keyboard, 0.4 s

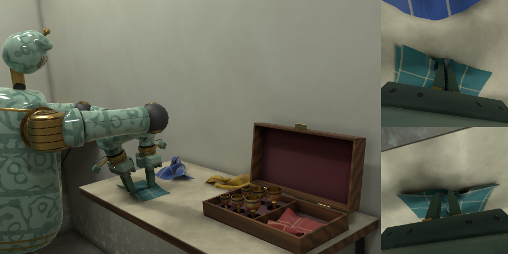R -268 564 1627, 23 96 17, -62 1 78, 17. L -197 573 1685, 1 100 0, 61 0 -79, 5. Base. Camera 586, -2 21 98, 100 8 0

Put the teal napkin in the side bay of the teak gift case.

R> d5 r6 w11 i3 l4 z27 L> z2
